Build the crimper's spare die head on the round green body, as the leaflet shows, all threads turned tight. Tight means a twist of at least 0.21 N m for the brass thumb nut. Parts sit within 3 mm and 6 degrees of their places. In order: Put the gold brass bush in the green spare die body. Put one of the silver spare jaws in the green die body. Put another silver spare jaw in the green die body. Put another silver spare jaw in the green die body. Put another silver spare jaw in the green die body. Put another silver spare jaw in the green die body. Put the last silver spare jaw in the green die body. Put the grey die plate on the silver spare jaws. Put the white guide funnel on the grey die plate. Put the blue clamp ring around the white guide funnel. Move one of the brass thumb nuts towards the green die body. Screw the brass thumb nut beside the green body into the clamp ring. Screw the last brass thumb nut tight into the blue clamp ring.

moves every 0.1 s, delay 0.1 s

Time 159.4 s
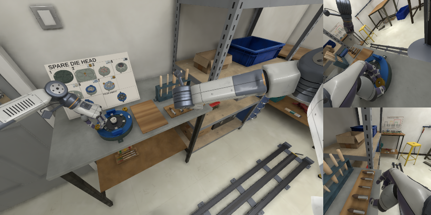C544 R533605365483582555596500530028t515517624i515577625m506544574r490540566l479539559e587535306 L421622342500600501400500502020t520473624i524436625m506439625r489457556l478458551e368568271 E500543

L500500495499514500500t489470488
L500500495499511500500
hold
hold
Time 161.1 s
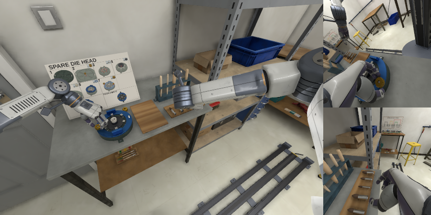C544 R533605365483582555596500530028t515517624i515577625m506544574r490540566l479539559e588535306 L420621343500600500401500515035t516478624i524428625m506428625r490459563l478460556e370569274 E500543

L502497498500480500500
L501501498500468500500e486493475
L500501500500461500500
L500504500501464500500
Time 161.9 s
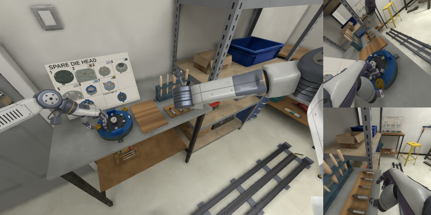C543 R533605365483582555596500530028t515517624i515577625m506544574r490540566l479539559e588535306 L421622343500600500412500452035t515478624i524429625m507428625r490460566l479461559e363565261 E500543

Lt500496500i500504500m500505500
Lt500501500i500505500m500505500
Lm500505500
Li500505500m500501500
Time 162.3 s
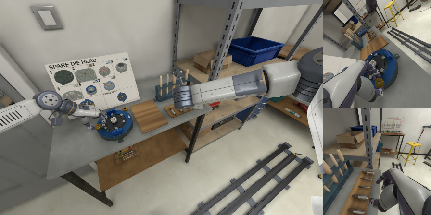C543 R533605365483582555596500530028t515517624i515577625m506544574r490540566l479539559e588535306 L421622342500600500413500451026t515475624i524434625m507434625r490460566l479461559e363565260 E500543

L500500500t501493499i499503499m499503499
Lt502480495i498508497m499508496r500500498l500500498
Lt503469490i498513495m499514494r500500497l501500497
Lt502473491m500512494
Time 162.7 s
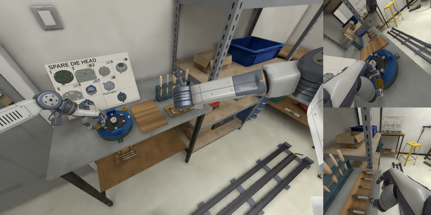C543 R533605365483582555596500530028t515517624i515577625m506544574r490540566l479539559e587535306 L421622342500600500413500451024t515475624i524436625m506436625r490460566l479461559e363565260 E500543

Li498514495m500513494r500500497l501499497
Lt502471490i497516495m500514494r500500497
Lt502470489i497516494m499515494l500500498
Lr500499497l500500498
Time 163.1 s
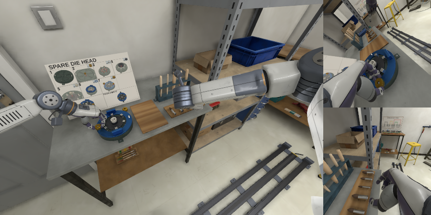C543 R533605365483582555596500530028t515517624i515577625m506544574r490540566l479539559e587535306 L421622342500600500413500451021t516473624i524437625m506437625r490460561l479460555e363565260 E500543

L500500500500504500500l500500498
L500500499499521500500
L501500498499539500500t501469488r500499497l500499498
L501500498500536499500e511505524
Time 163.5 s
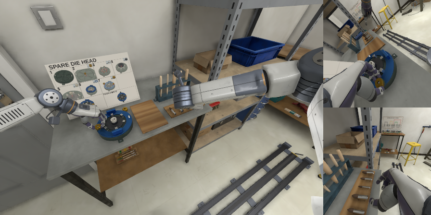C543 R533605365483582555596500530028t515517624i515577625m506544574r490540566l479539559e587535306 L421622343499600500406500467021t518473624i523436625m505438625r490459559l479460553e364566262 E500543

L501499498500519499500
L501499497
Lt496470488i498517494m501512494r500499499l500499499
hold
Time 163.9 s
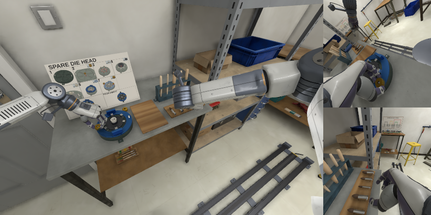C544 R533605365483582555596500530028t515517624i515577625m506544574r490540566l479539559e588535306 L421622342500600501400500490020t519473624i524436625m505439625r490458557l478459551e367567268 E500543

L501499497499504501500
L501499497499510501500t494470488
L501499496500513500500
L501499496500509500500
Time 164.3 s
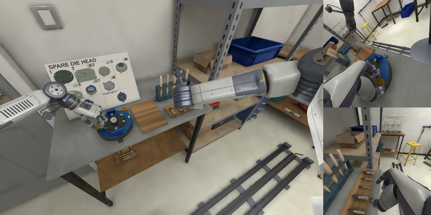C544 R533605365483582555596500530028t515517624i515577625m506544574r490540566l479539559e588535306 L421622342500600500400500498020t519473624i525436625m505439625r490457556l478458551e367567269 E500543

hold
hold
L500500496499508500500t492470488
L500500496499514500500
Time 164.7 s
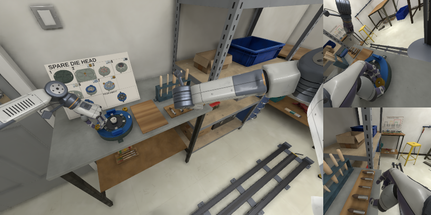C544 R533605365483582555596500530028t515517624i515577625m506544574r490540566l479539559e588535306 L421622342500600501400500503020t519473624i524436625m505439625r490457556l478458551e368568271 E500543

L500500495499512500500
hold
Lt490470488m501511495
L500499495499502501500
hold
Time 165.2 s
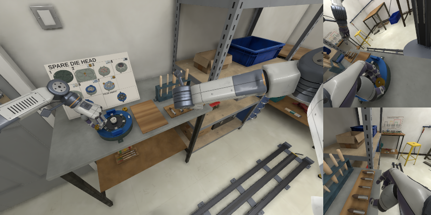C544 R533605365483582555596500530028t515517624i515577625m506544574r490540566l479539559e588535305 L421622342501600501401501514020t519473624i524436625m505439625r490457556l478458551e369568273 E500543

L500500496
L499500498t489470488
L499500499t495485496i498509498m501506498
L499500499t502500500i500501500m499500500
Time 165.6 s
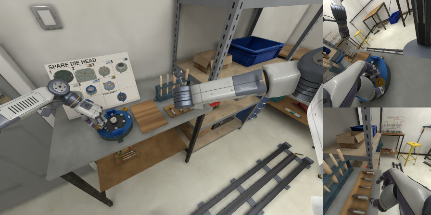C544 R533605365483582555596500530028t515517624i515577625m506544574r490540566l479539559e587535306 L421622343500600501401500514020t517473624i524435625m505439625r490457556l478458551e370568274 E500543

Lt508505501i500498500m499497500
Lt508507501i500496500m499494500
L498500498t506507500i500494499m500490500r500501502l500501501
Lt502505500i499494499m501490500r500503503l501503503
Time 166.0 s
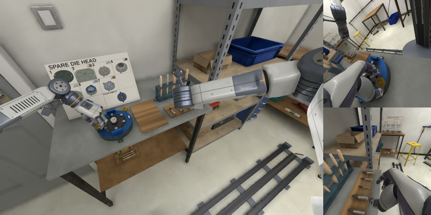C543 R533605365483582555596500530028t515517624i515577625m506544574r490540566l479539559e587535306 L421622343500600500401500515025t515475624i525433626m505437625r490457556l478458551e370569275 E500543

Lt500502500i499497499m502492500r500502506l500501504
Lt498499500i499500500m501498500r500501504l501501503
L500494501500498500500r500500503l501501506
L501483501500495500500t498499501r500500502
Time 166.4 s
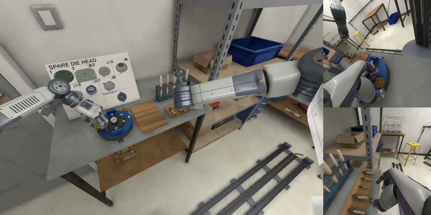C543 R533605365483582555596500530028t515517624i515577625m506544574r490540566l479539559e587535306 L420622343500600500401500515037t517479624i524428625m506427625r490460561l478460554e370568274 E500543

L505477507500487500500t499503500i500496500m500497500r500500502
L510479518500474500500r500500502e497491497
L515486526500464500500t500503500r500500502e498490499
L516493529500460500500r500500502
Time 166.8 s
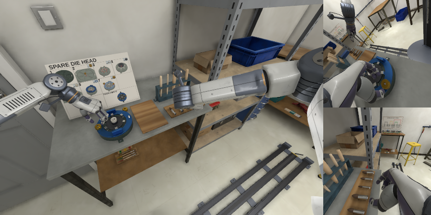C543 R533605365483582555596500530028t515517624i515577625m506544574r490540566l479539559e588535306 L422615346500600500400500498039t515480624i524426625m506426625r490460564l479461559e369566274 E500543

L516497527500460500500r500500502
L516499526501459500500
L515500525501459500500
L515500524501459500500
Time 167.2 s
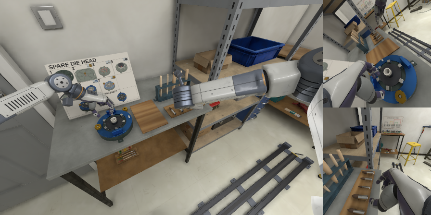C543 R533605365483582555596500530028t515517624i515577625m506544574r490540566l479539559e588535306 L428613357499600499416499446042t515482624i524424625m506425625r490460566l479461559e369564274 E500543

L514500523501460500500
L514501523501460500500
L514502524501460500500e516497523
L515502524501459500500
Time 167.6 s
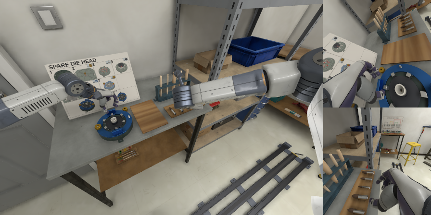C543 R533605365483582555596500529028t515517624i515577625m506544574r490540566l479539559e587535306 L434613366500600499458499409042t515482624i524424625m506425625r490460566l479461559e372563279 E500543

L514505524501459501500
L514508525501459501500
L514513524500460501500
L513519522500461501500e542508535
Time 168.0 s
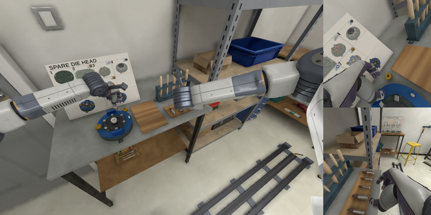C543 R533605365483582555596500529028t515517624i515577625m506544574r490540566l479539559e587535306 L439615375500600500512500401042t515482624i524424625m506425625r490460566l479461559e383564292 E500543

L510523516500466501500
L506522510500474501500
L503516504500483501500
L501509501
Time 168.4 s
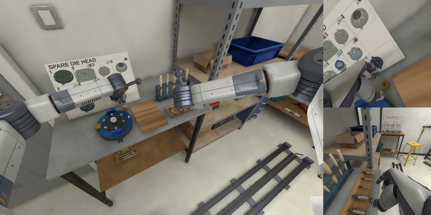C544 R533605365483582555596500529028t515517624i515577625m506544574r490540566l479539559e587535306 L443622382500600500555500416042t515482624i524424625m506425625r490460566l479461559e397567302 E500543

hold
L500501499500500500500
hold
L499501500
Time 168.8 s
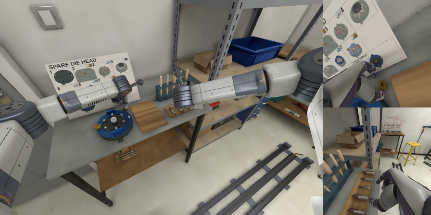C543 R533604365483582555596500530028t515517624i515577625m506544574r490540566l479539559e588535306 L444624383500600500560500420042t515482624i524424625m506425625r490460566l479461559e399569304 E500543

L499505500
L499510500
L500513500
L500512500
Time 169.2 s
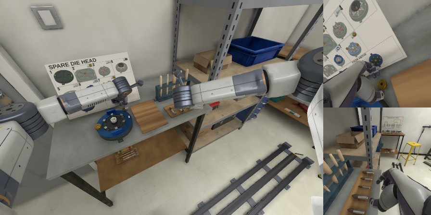C543 R533605365483582555596500530028t515517624i515577625m506544574r490540566l479539559e588535306 L443626382500600500560500420042t515482624i524424625m506425625r490460566l479461559e399570304 E500543

L500509500
L500506500
hold
hold
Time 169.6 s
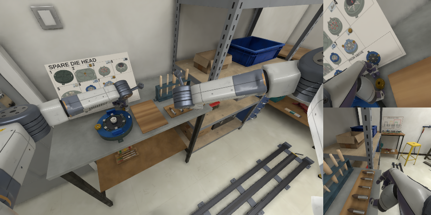C543 R533605365483582555596500530028t515517624i515577625m506544574r490540566l479539559e588535306 L443630382500600500560500420042t515482624i524424625m506425625r490460566l479461559e400571303 E500543

hold
Lt500495500i500504500m500504500
hold
Lt500495500m500504501
Lt500496500i500504500m500504500
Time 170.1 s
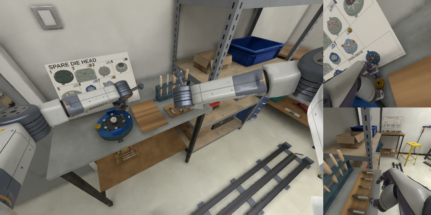C543 R533605365483582555596500530028t515517624i515577625m506544574r490540566l479539559e588535306 L443630382500600500560500420036t515478624i524427625m506427625r490460566l479461559e400572303 E500543

L500501500t500496500m500504500
Lt500496500i500504501m500505500
Lt499500500i500504500m500505500
Li500504500m500505500
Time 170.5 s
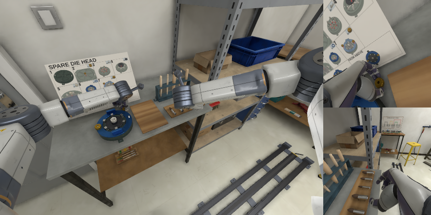C543 R533605365483582555596500530028t515517624i515577625m506544574r490540566l479539559e588535306 L443630382500600500560500420028t515474625i524431625m506432625r490460566l479461559e400572303 E500543

Li500506500m501500500
Lm500499500
Lt500498500i500501500m500501500
Lt501492499i500501499m500504499r500500499
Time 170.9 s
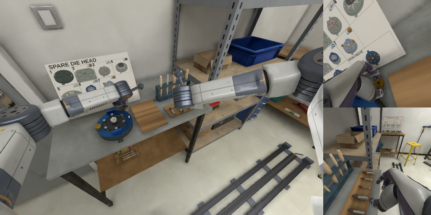C543 R533605365483582555596500530028t515517624i515577625m506544574r490540566l479539559e588535306 L443630382500600500560500420026t515476625i524436626m506434625r490460566l479461559e400572303 E500543

Lt501488497i499503498m500506498r500500497l500500498
Lt501490498l501500497
Lt501490498i499505499r500500497
Lm500505498r500500497l501499497
Lr500500497
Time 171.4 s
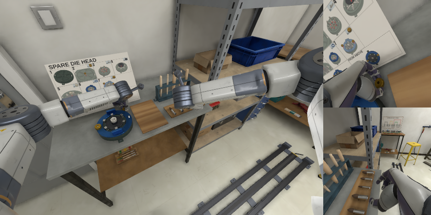C543 R533605365483582555596500530028t515517624i515577625m506544574r490540566l479539559e588535306 L443631382500600500560500420024t515474624i524435625m506435625r490460563l479461557e400572303 E500543

Lr500500497l500500498
Lr500500497l500500498
L500498500
L500490499500501500500
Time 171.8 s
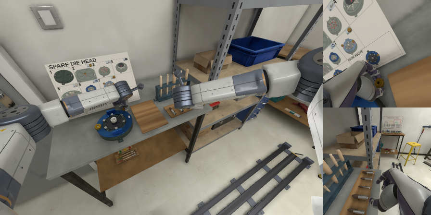C543 R533605365483582555596500530028t515517624i515577625m506544574r490540566l479539559e588535306 L443630382500600500560500420023t515474625i524436625m507435625r491460560l479461554e400572303 E500543

L501480497500502500500r499499498l500499498
L505471490500504500500e491485497
L511469481500506500500t501489497e488483495
L517475469500508500500t501488497i499506498m499506498r500498499l500499499e485488492
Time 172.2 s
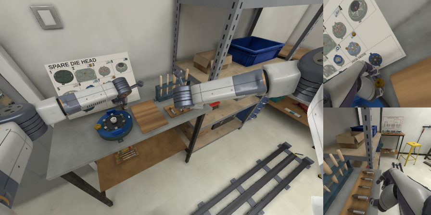C544 R533605365483582555596500530028t515517624i515577625m506544574r490540566l479539559e588535306 L444624381500600500558500419023t515474625i524436625m507435625r490460557l479460552e398569303 E500543

L521486461500509500500t501486497e487495492
L521495461500508500500i499507498m500507498e490499493
L518499468499506500500t501486496r500499499l500499500e493500495
L513503476e498503498
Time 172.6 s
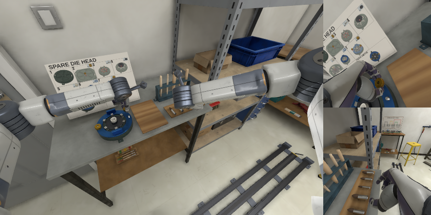C543 R533604365483582555596500530028t515517624i515577625m506544574r490540566l479539559e588535306 L451617367500600501549501413023t515473624i524436625m506435625r490458556l478459551e393566300 E500543

L509504484499502500500e499502499
L504503492
hold
L500500500
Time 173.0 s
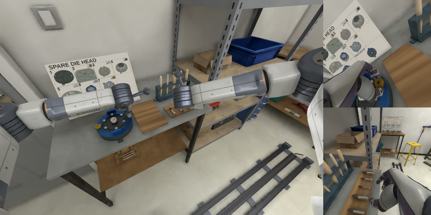C543 R533605365483582555596500530028t515517624i515577625m506544574r490540566l479539559e587535306 L455618360500600500546500411023t515473624i524436625m507435626r490457556l478458551e392566299 E500543

hold
hold
L501501500
L501503500
L500504500
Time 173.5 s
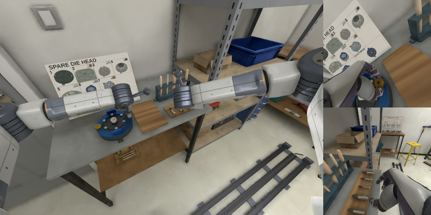C543 R533605365483582555596500530028t515517624i515577625m506544574r490540566l479539559e587535306 L455619360500600500546500411023t515473624i524436625m507435626r490457556l478458551e392567299 E500543

L500503500
L500502500
hold
L500500500t502487497m499508497
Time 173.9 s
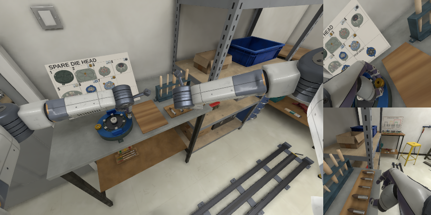C543 R533605365483582555596500530028t515517624i515577625m506544574r490540566l479539559e588535306 L455620360500600500546500411023t514473624i524436625m507435626r490457556l478458551e393567299 E500543

hold
hold
L500501500
L500503500500501500500
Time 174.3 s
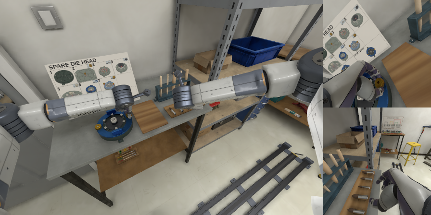C543 R533605365483582555596500530028t515517624i515577625m506544574r490540566l479539559e588535306 L455620360500600500546500411023t515473624i524436625m506436625r490457556l478458551e393567299 E500543

L500503500500504500500
L500502500500510500500
L501501500500526500500
L501501500500543499500
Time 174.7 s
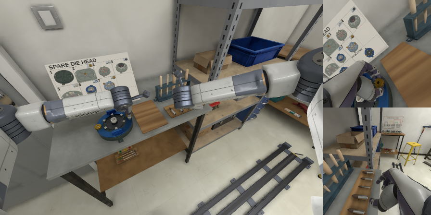C543 R533605365483582555596500530028t515517624i515577625m506544574r490540566l479539559e588535306 L455621360499600500537500407023t515474624i524436625m506436625r490457556l478458551e391568298 E500543

L501501499500553499500e469492473
L500501499500554499500
L501501499500550500500e483487484
L501501499500545500500
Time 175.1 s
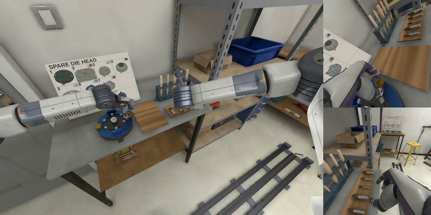C543 R533604365483582555596500530028t515517624i515577625m506544574r490540566l479539559e588535306 L456621360500600500469500405023t515474624i524436625m506436625r490457556l478458551e381565290 E500543

L501500500500543500500
L500501500500541499500
L500501500500541499500
L500500499500530499500
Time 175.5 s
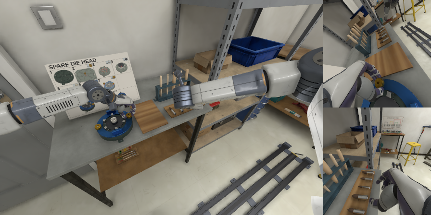C543 R533605365483582555596500530028t515517624i515577625m506544574r490540566l479539559e588535306 L455621360500600500422500438023t515474624i524436625m506436625r490457556l478458551e379563288 E500543

L500501499500516500500t501488497i499506498m500506498
L500501500t500494499i500503499m500503499
L500500500500500500500t500501500i500499500m500499500
L500501500t500502500i500497500m500497500
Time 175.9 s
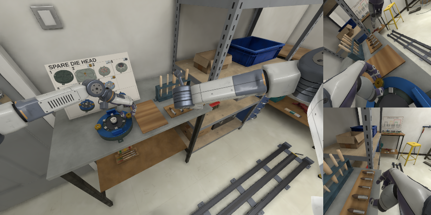C543 R533605365483582555596500530028t515517624i515577625m506544574r490540566l479539559e587535306 L455621360500600500411500455023t515474624i524436625m506436625r490457556l478458551e381565289 E500543

L500502500t500504500i500495500m500495500
Lt500512500i500487500m500486500r500502502l500501501
Lt500511500r500502506l501502505
Lt500506500m501492500r500500505l500501503
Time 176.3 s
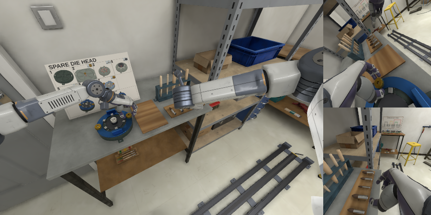C543 R533605365483582555596500530028t515517624i515577625m506544574r490540566l479539559e588535306 L456621360500600500411500454040t515482625i524427625m506426625r490458557l478458551e381565289 E500543

Lr500501504l501502506
Lr500500502
L503500502r500500502
L510500506r500500502l500500502
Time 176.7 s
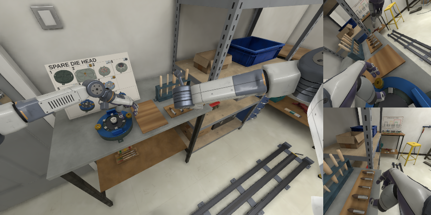C543 R533605365483582555596500530028t515517624i515577625m506544574r490540566l479539559e588535306 L456621360500600500411500454049t515485625i524422625m507422625r490459562l479461558e381565289 E500543

L515500511r500500502
L509500516r500500502e513498513
L505500518t499496500r500500502
L510500518t498491500
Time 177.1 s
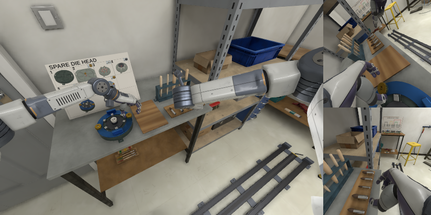C543 R533605365483582555596500529028t515517624i515577625m506544574r490540566l479539559e588535306 L459622365500600500411500454056t516493625i524422625m507422625r490459565l478461559e384565293 E500543

L519500512t499489499
L526500502t501489499
L524499491t503492499
L511499481t502499500
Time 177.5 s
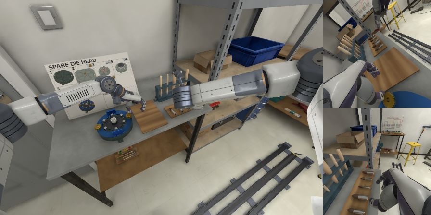C544 R533605365483582555596500529028t515517624i515577625m506544574r490540566l479539559e587535306 L466622368500600500411500455045t514482624i524422625m507422625r490459566l478461559e390566297 E500543

L497499477t501503501
L486501480t500504501
L481501489
L480501502t499507500e492498493
